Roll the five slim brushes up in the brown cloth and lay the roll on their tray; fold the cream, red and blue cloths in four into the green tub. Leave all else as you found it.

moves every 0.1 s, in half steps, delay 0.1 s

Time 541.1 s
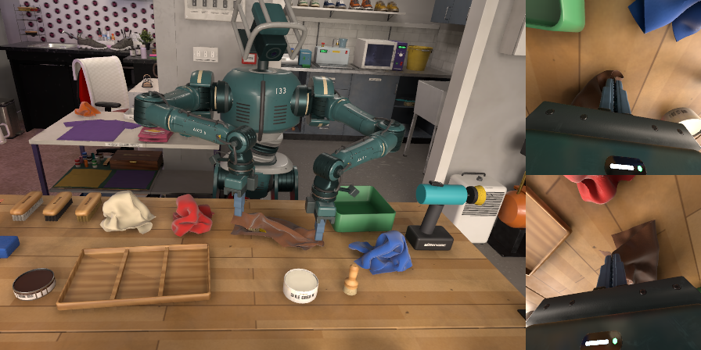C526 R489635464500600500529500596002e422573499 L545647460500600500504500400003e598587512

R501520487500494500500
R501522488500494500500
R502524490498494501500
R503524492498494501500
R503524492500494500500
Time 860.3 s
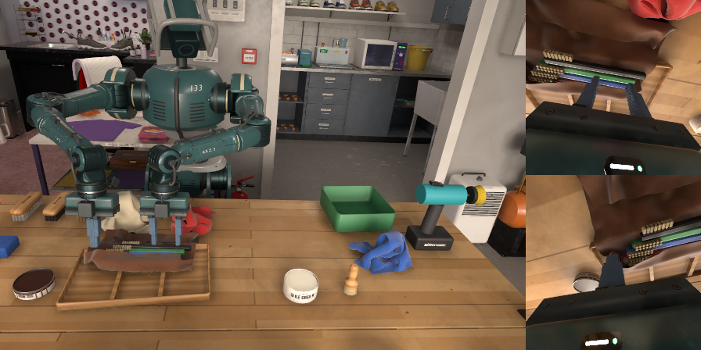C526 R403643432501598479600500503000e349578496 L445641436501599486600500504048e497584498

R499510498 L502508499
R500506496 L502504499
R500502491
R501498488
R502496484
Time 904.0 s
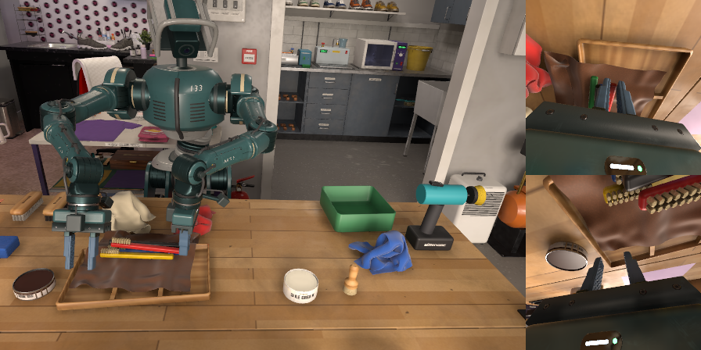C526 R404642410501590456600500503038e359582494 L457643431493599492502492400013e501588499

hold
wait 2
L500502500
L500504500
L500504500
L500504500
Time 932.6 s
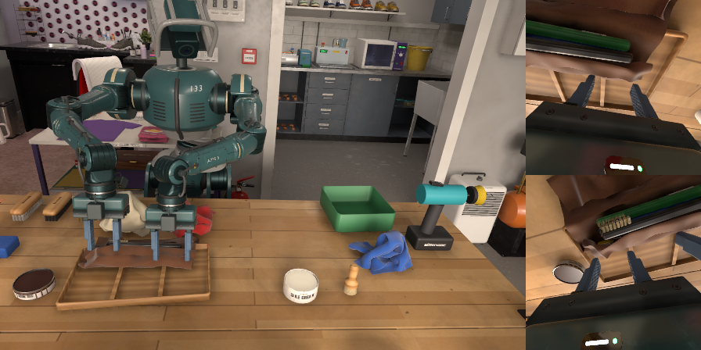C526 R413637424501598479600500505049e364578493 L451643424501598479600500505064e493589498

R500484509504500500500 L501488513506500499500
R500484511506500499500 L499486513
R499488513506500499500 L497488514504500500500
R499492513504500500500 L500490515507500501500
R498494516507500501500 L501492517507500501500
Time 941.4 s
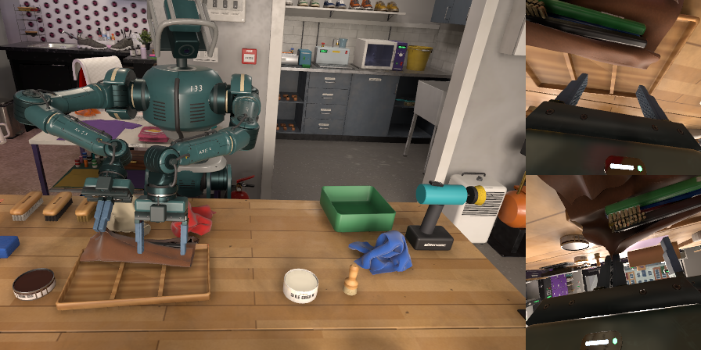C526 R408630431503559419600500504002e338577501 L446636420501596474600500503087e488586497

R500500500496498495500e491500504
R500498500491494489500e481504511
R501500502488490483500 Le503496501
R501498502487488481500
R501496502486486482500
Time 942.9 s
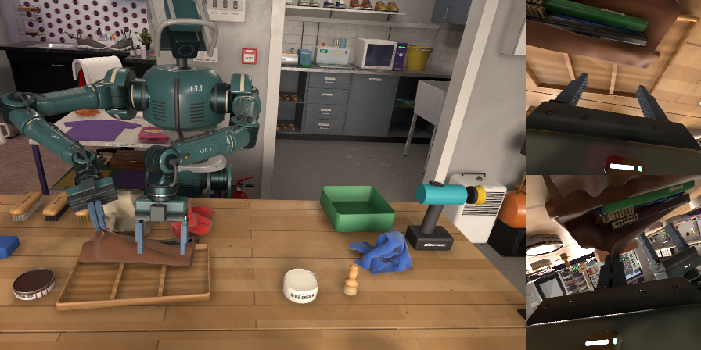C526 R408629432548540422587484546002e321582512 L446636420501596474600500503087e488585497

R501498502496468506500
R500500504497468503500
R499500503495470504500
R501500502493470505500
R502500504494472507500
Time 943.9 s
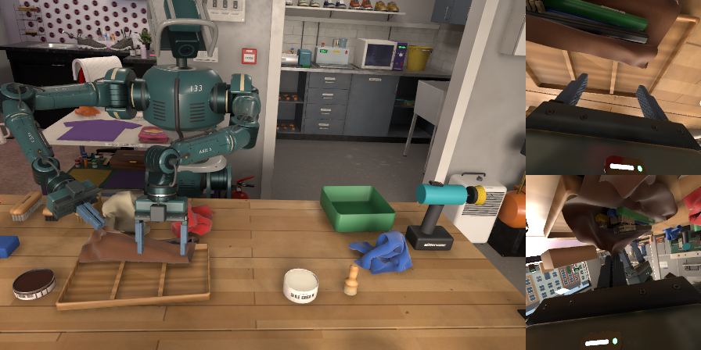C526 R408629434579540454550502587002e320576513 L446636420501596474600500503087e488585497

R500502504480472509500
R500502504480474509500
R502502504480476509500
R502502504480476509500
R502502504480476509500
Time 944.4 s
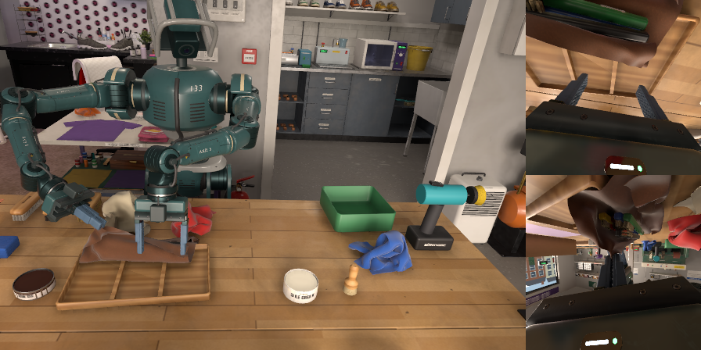C526 R408629435586539466528520594002e322578511 L446636420501596474600500503087e488585497

R500502504480476509500
R500502504480476509500
R502502504482476508500
R502504504482476508500
R502506504479476507500
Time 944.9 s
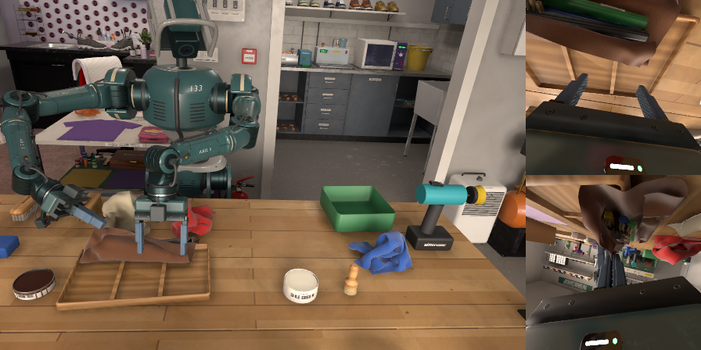C526 R408630437589541480501541591002e325580509 L446636420501596474600500503087e488585497

R500504504477474508500
R500504504475474509500
R502506504475474509500
R502508504477476508500
R501506506477476508500
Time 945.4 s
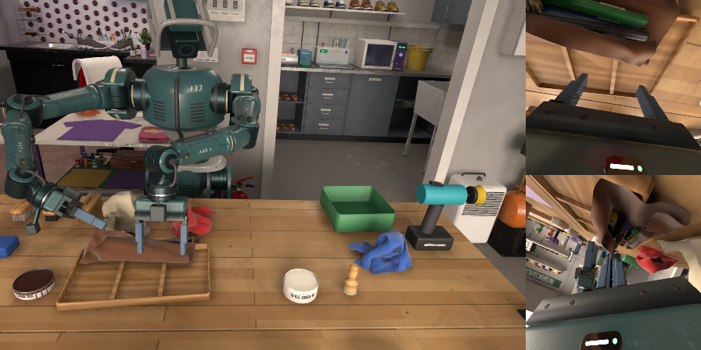C526 R408631438589545492477559577002e328582506 L446636420501596474600500503087e488585497

R501506506479476507500
R500506504479478507500
R502504504481480506500
R501504502483482505500
R501504502486486504500
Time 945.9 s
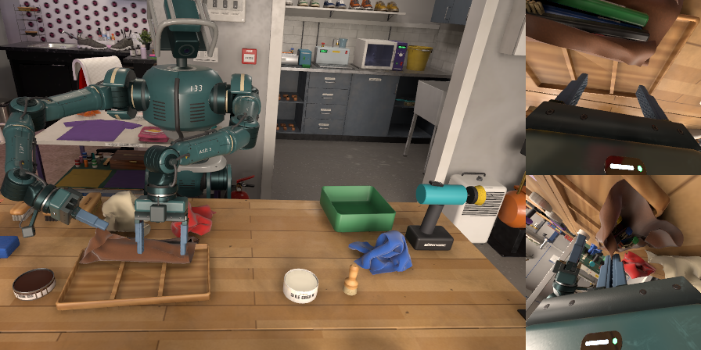C526 R409633439587550502458571557002e332583504 L446636420501596474600500503087e488585497

R501504502491488504500
R501502502
R500500500498498501500
hold
hold
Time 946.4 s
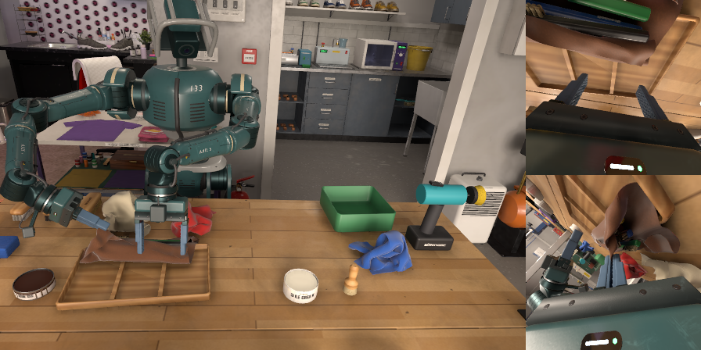C526 R409634440585552506452573548002e334583503 L447636420501596474600500503087e488585497

hold
hold
hold
hold
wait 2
L499498503501508502494
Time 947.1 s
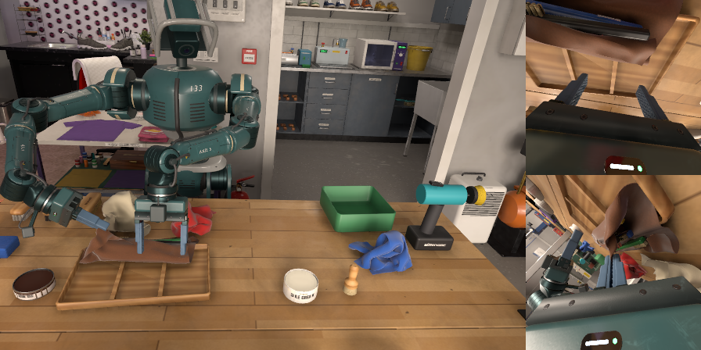C526 R409633439585552505452573548002e334583503 L446636420501596474600500503087e488585497

R501502497 L497498503501516502488
R502502495 L496496506502522504500
R502502495 L492496508502526505493
R503504497 L494494507502530505500
R503504497 L492494508502532505494
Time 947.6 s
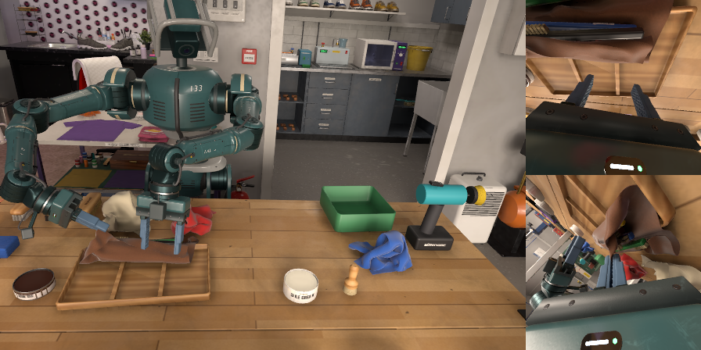C526 R409634438585552505452573548002e335584502 L445635422493597475599503485068e491586497

R500502496 L492494508503534507500
R500500496 L492494508501536508494
L492494508501536506500
L491494508502534504494
L491496508501532502500
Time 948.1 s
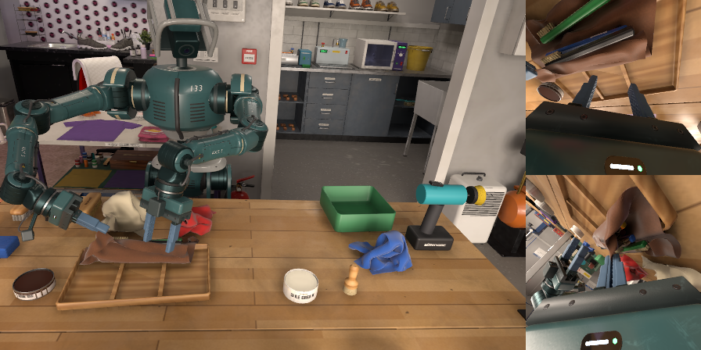C526 R409634438585552506452573548002e336584502 L443633424480596482588509453052e494587498

L491498508499532503497
L492498506499532503500
L490498507498532501497
L486498508496532500500
L485500506495532498497
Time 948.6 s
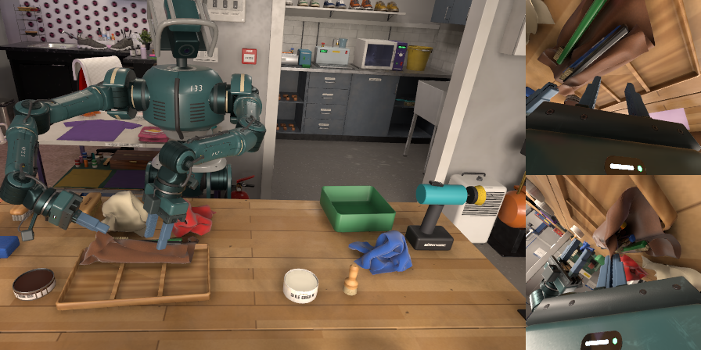C526 R409634438585552505452573548002e336584502 L440632426474596488569510429044e492587498

L485500506494532496500
L484498507492534497497e492494497
L484498507492534497500e496490500
L484498507492532497497
L484500507492532497500
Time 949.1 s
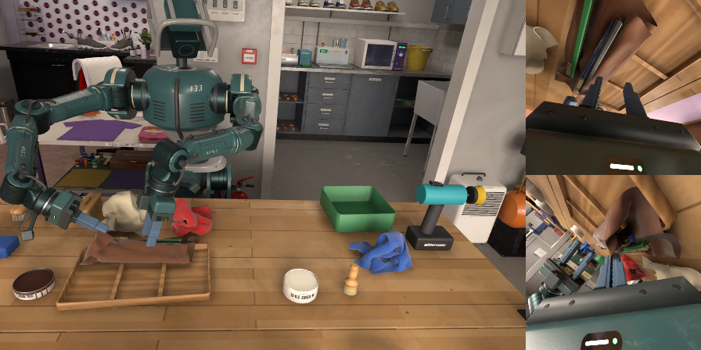C526 R409634438585552505452574548002e336584502 L436632428473596490543503410035e490586497

L483500505492532497497
L485500505493530499500
L486498504493526499497
L487500506493524499500
L487500506493522499497
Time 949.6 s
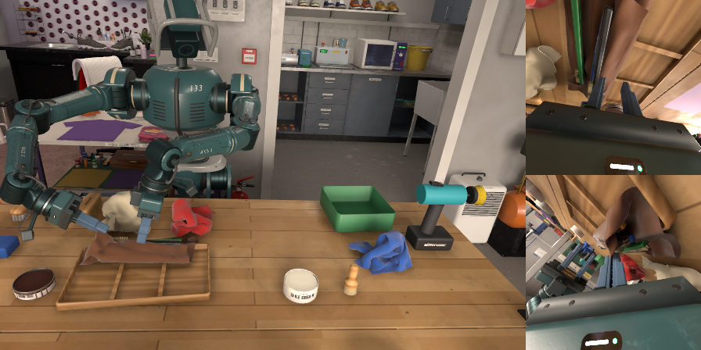C526 R409634438585552505452573548002e336584502 L432632429473596490517495402029e488586497

L491500504495518498500
L492498501497514497500
hold
L498500501500502500500
hold
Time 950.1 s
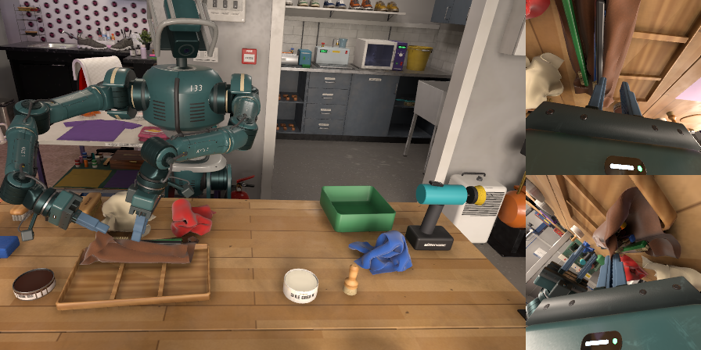C526 R409634438585552505452574548002e336584502 L430632430473596491504491400026e486586497

hold
R499498498 L497500503501500502516
R500496496 L497502508501500502532
R501494493 L498502510503500503500
R501494493 L496502511503500503539
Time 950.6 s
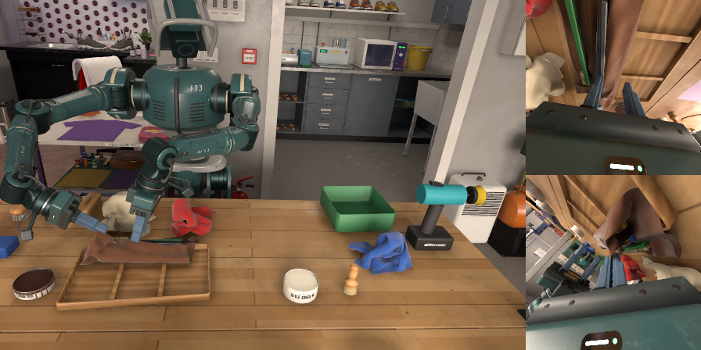C526 R409634437585552505452573548002e336584502 L429632431472596491504492400040e487587497

R500494491 L496502511503500503500
R500492491 L497502512503500503536
R499492492 L497504512503500503500
R499492492 L494506511505500502525
R499494494 L491506510
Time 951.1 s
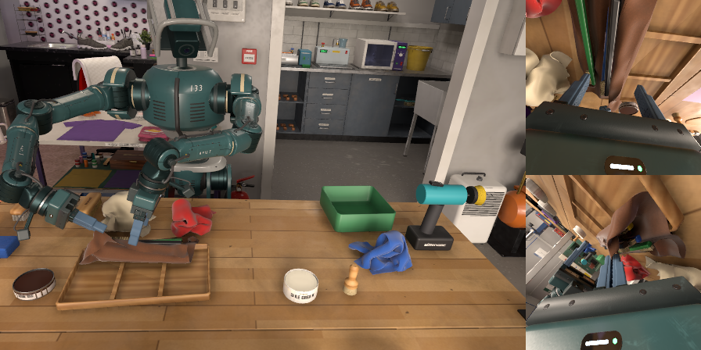C526 R409632435585552506452573548002e338584501 L428632434469595494504495400081e489588498

R500496496 L493508510506500499514
L493510510506500499500
R501500497 L492512508507500501506
L494512507507500501500
L495510504504500500500
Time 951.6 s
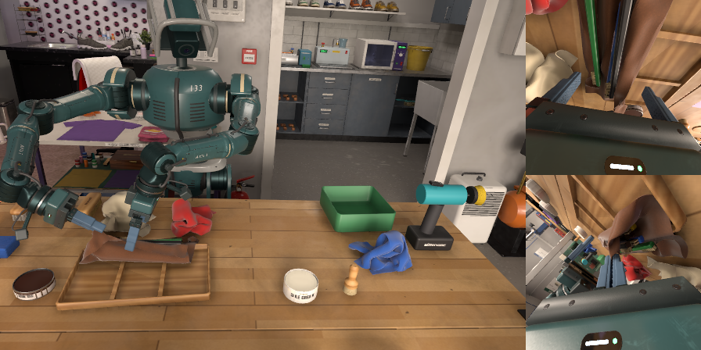C526 R409631434585552505452574548002e340584500 L426635437469595500504502400110e487589498

L497504503502500499500
hold
L500500500
hold
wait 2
L494506501
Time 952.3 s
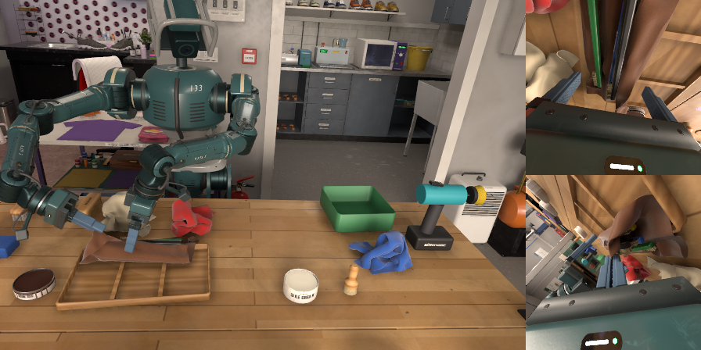C526 R409631434585552505452573548002e340584500 L426636437469595502504503400110e486590498

L489512500
L486516502
L484516503
L486512504
L491508504
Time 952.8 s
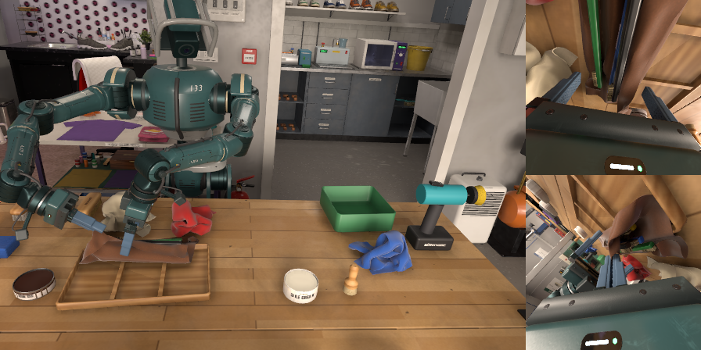C526 R409631434585552505452573548002e340584500 L422640438469595502504503400110e483591498

L494504507502500499500
L497500508503500501500
L500498509504500500500
L501498513504500500500
R499500503 L499496513504500500500
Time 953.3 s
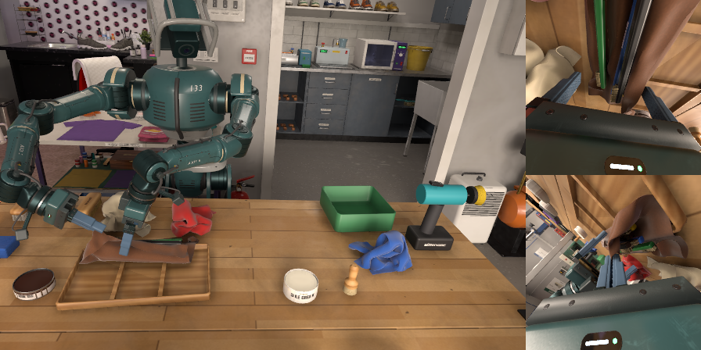C526 R409631434585552505452573548002e340584500 L421640440469595504504506400110e483592498

R499502503 L501496513506500499500
R499502503 L500494511506500499500
R500504504 L500494509504500500500
R501504506 L500492509504500500500
R501504508 L500490509504500500500
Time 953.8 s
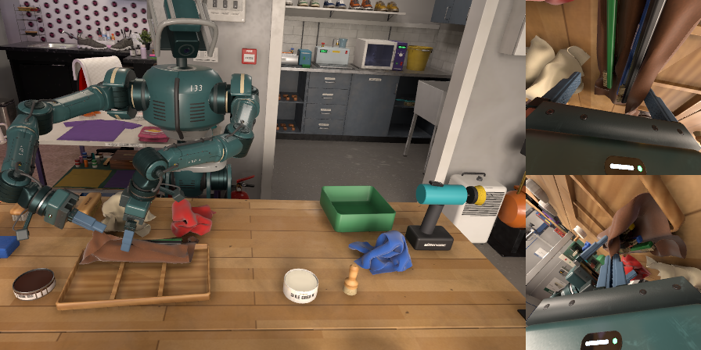C526 R409632434585552505452574548002e339584500 L421639443469595509504510401110e484592498

R500504509 L500490509504500500500
R499502507 L500492509504500500500
R499502507 L500490511506500499500
R500504509 L501490513505502498500
R499504507 L499492513505502496500
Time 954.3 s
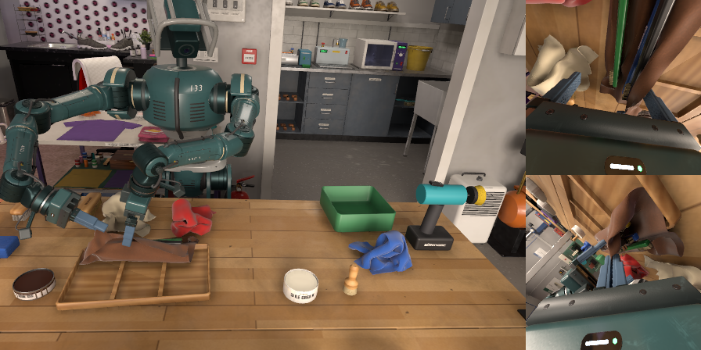C526 R409633436585552505452573548002e337584501 L421636445469594513504515401110e484591498

R501504506 L499494513504500494495
R500504504 L503496512502500495500e505488498
R500502504 L505498511500502496495e507492497
L504500509500502496500
L501500506
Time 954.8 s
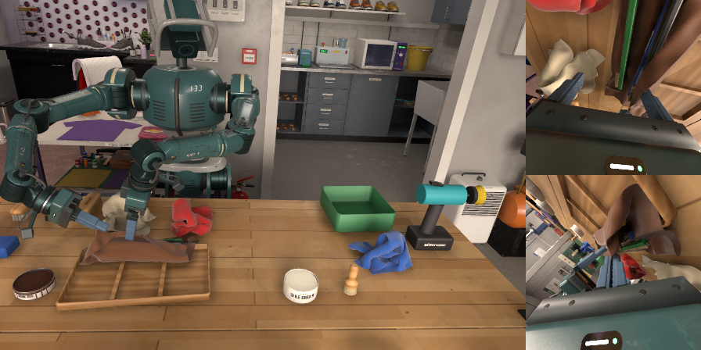C526 R409633438585552505452573548002e335584502 L422635449474595515503517402100e485589498

hold
L503500501
hold
L500500500
L500500500501500497493
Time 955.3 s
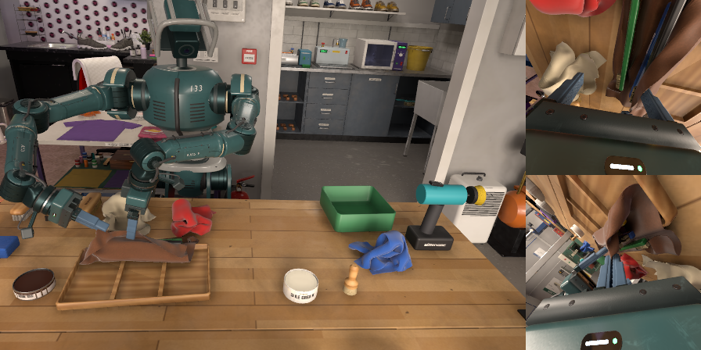C526 R409633438585552505452573548002e335584502 L422635450475595516503517402100e485590498

R500502500 L503500501
L504502500500500496489
R499502503 L509504500499502494500
R499502503 L510502502499502494493
R499502503 L512502501499500494500
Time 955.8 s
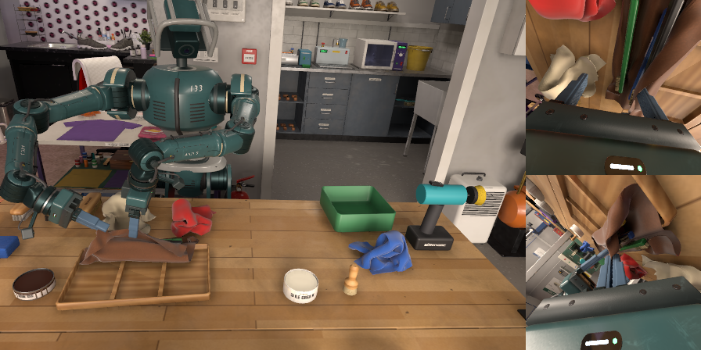C526 R409634438585552506452574548002e335584502 L424635450479596516503517402083e484589498

R502504504 L512502501501500493500
L513502501501502493500
R499504503 L515504500499502494495
R499502503 L519504498500502496500
R499502503 L519502498500502496500
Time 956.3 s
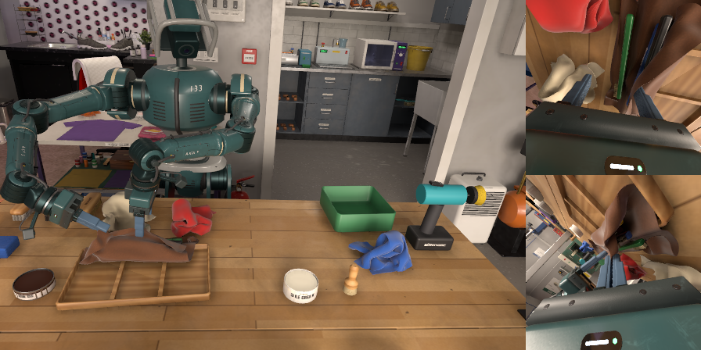C526 R409635439585552505452573548002e334584503 L427636450485597516504517402075e485588498

L521502497499500494500
R501502502 L523502498501500493495
L523504498502500495500
L521504497500502496500
L519502498500502496500
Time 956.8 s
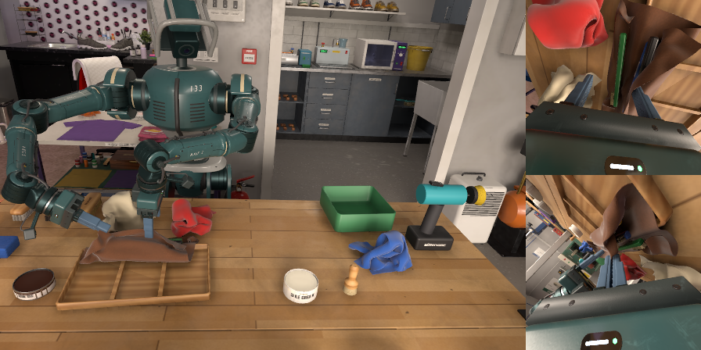C526 R409635440585552505452574548002e334584503 L433637449490598517504518402070e487588498

L520500500500500496496
L522502499500500496500
L523502497
L521502497499500498500
L519502498498500496496
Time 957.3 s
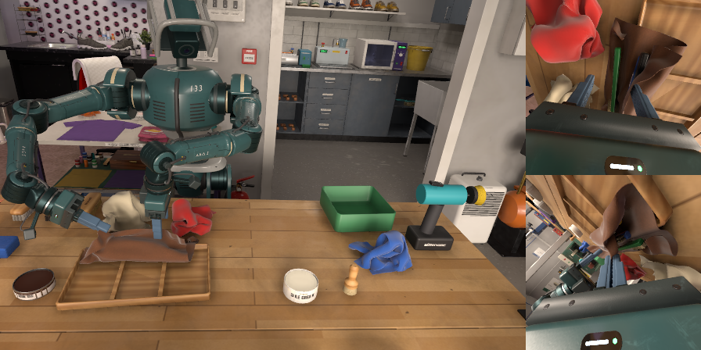C526 R409635440585552505452573548002e334584503 L439637449493598517504517402066e490588498

L520502500500502496500
L522502499
L522502499
L520502500
L520500500
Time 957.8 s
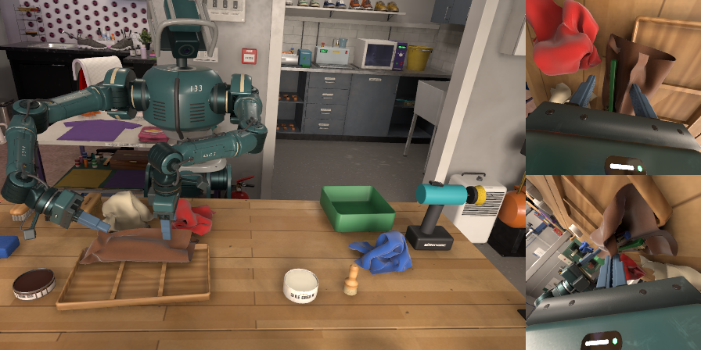C526 R409635440585552505452574548002e334584503 L445638449495598517503517402062e494589498

L521500502499500498497
L522500501e521492502
L522502501
L522500501
L519502503
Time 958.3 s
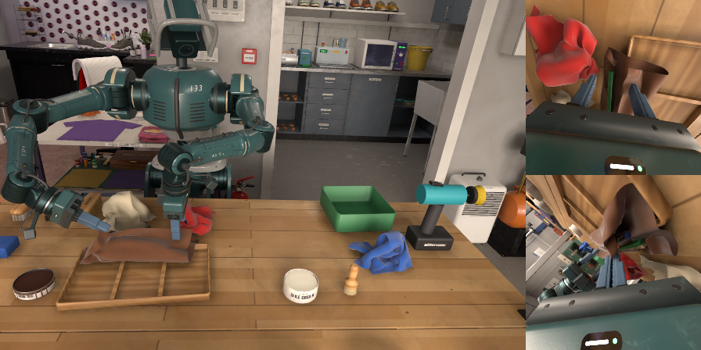C526 R409635440585552505452574548002e334584503 L451638449496599517503517401059e499588499

L516502502
L516502502500500500497
L514502503
L512502503
L511502504
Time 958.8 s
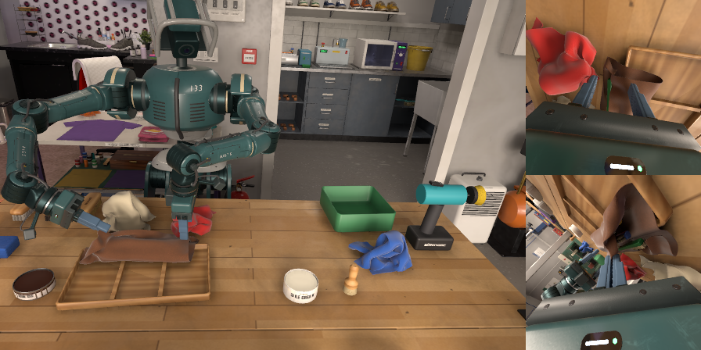C526 R409635440585552505452574548002e334584503 L455638450496599516503517401056e503589500

L509502505502500499494
L509502505
L506502504
hold
hold
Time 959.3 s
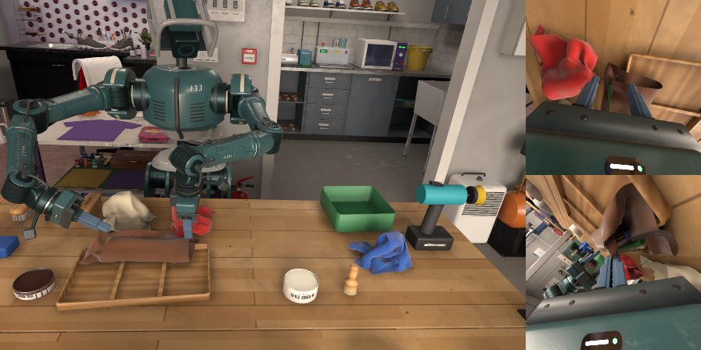C526 R409635440585552505452573548002e334584503 L457639451496598517503517402050e506589500

L500500500
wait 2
R499502503499500503500
R500504504500500504500
R501506506499500507500
R501510508500500509500
R501510506500500509500
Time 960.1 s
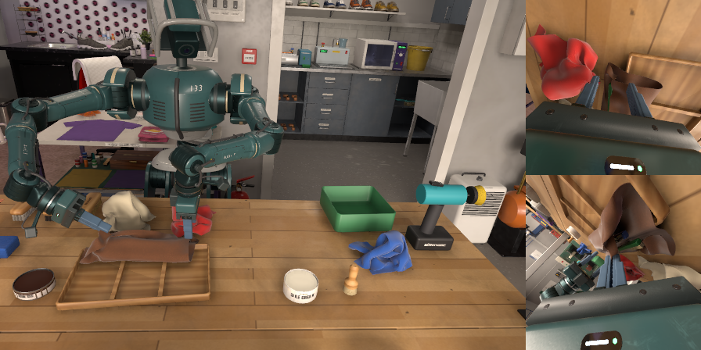C526 R409636441583556505449572547002e333583503 L457639451496598517503517402050e506589500

R502508505500500509500
R502506505501500506500
R502506504500500504510
R501504502501500502506
R501500502501500502503
